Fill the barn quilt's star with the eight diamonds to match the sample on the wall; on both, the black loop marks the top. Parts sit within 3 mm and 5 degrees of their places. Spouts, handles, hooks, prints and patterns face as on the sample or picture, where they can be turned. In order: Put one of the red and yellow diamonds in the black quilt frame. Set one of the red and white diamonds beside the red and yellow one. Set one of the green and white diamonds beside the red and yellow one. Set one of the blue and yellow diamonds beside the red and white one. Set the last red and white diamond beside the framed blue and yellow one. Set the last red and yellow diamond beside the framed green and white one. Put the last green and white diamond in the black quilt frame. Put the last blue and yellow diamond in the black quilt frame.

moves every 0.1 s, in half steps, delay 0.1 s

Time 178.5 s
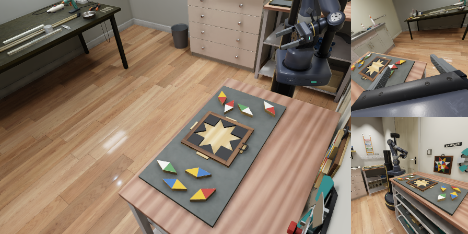C544 R613644513407535509508497600110e664575577

hold
B499498501
B496494505
B493487510
B490480515
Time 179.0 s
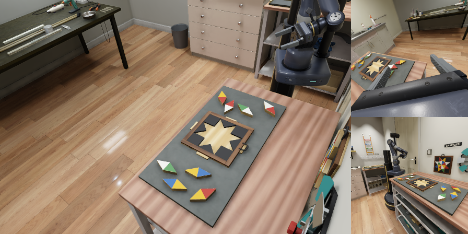C544 R612644513407535508507497600110e663575578

B486474519
B483468524
B480462529
B478457533
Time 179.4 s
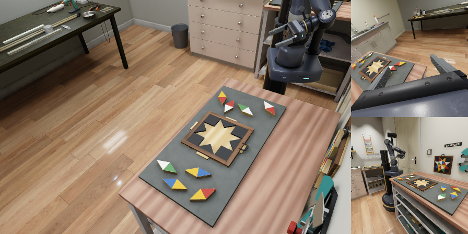C544 R606644519406535502501497600110e654575586

R497500500 B475452536
B473448539
B471444542
B470441544
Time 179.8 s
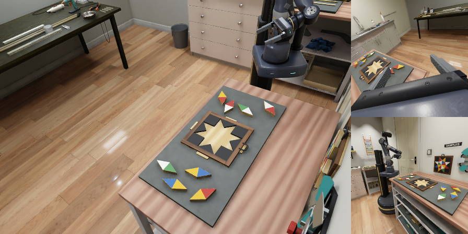C544 R594644528407535491490497599110e636575599

B470439546
B469437548
B468435549
B467435548
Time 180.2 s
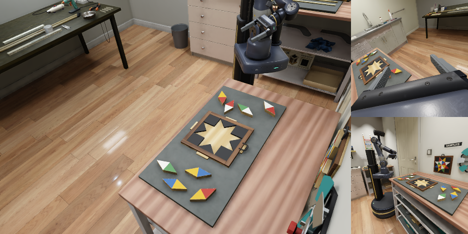C544 R580644536408535480477497597110e610575613

B467436548
B468437547
B469439546
B471441544
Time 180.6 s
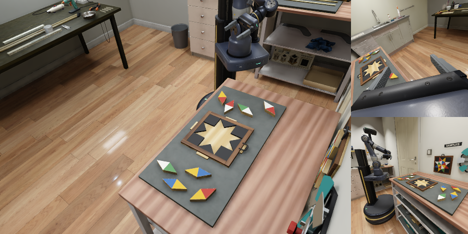C544 R560644545413535465462497592110e580575624

B472445542
B473447540
B475452537
B478457533
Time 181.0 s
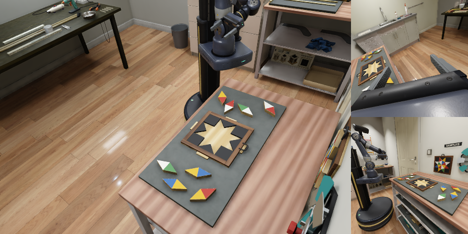C544 R546644548417535456452497588110e554575630

B481463528
B483468524
B486473520
B489480515
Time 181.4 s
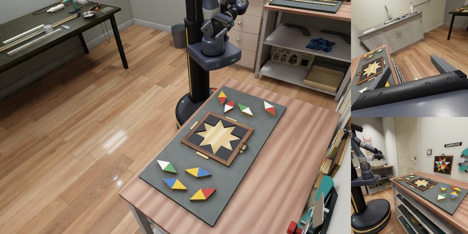C544 R533644550422535448444497583110e535575632

B493487510
B496493505
B499496502
B502493502
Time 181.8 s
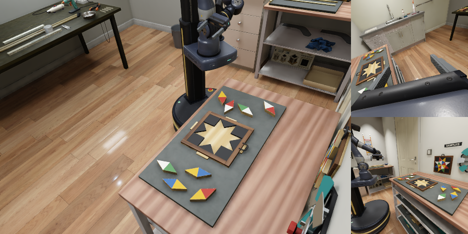C544 R530644550423535446442497581110e528575633

B504486504
B506478506
B508471508
B509464511
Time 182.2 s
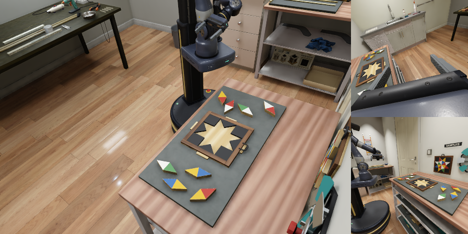C544 R527644547424535445441497581110e523575629

B511458512
B512453514
B514448515
B515443517
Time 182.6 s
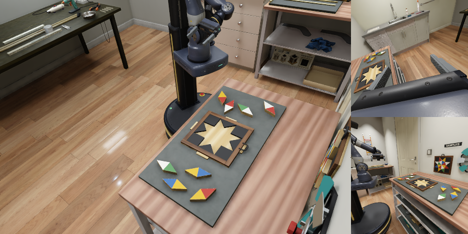C544 R514644533426535442437497578110e510575617

B516439517
B517436519
B518434519
B519431520
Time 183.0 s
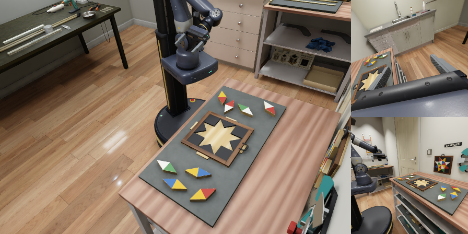C544 R500644516429535439434497575110e490575598

B519430520
B519430521
B519431520
B518432520
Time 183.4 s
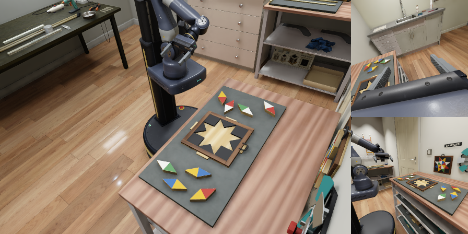C544 R482644491433535434429497570110e469575575

B518434519
B517438518
B516441517
B515444516
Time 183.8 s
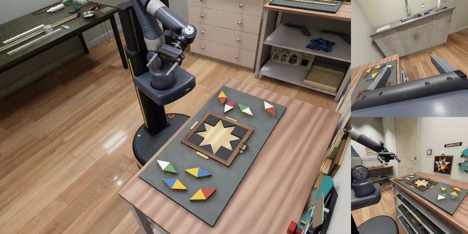C544 R468644469437535430425497566110e450575552

B513449515
B512454513
B510460512
B509467510
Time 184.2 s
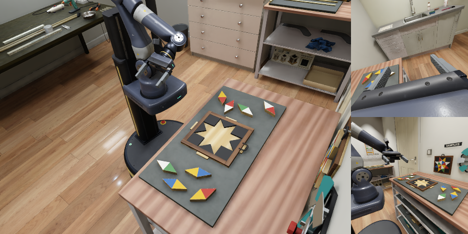C544 R459644454440535428423497563110e436575533

B507473508
B505480505
B503487504
hold
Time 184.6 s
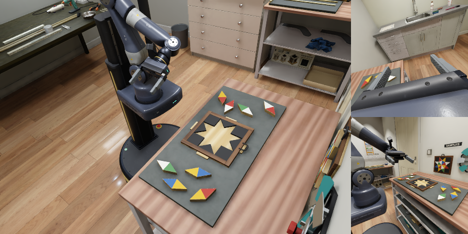C544 R454644443442535426421497561110e429575522

hold
hold
hold
hold
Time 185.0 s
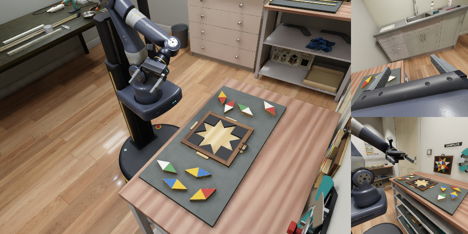C544 R454644443442535426421497561110e428575521

R504504498500498500460
R515508496503494500460
R540520493507488500460
R566532489510482503460
R592546491513476502466
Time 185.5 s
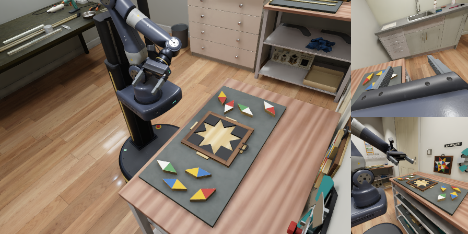C544 R458646442445536425418496557091e430575519

R608554496516472499500
R616556505517470498500
R618558513515468496500
R615558524516468495500
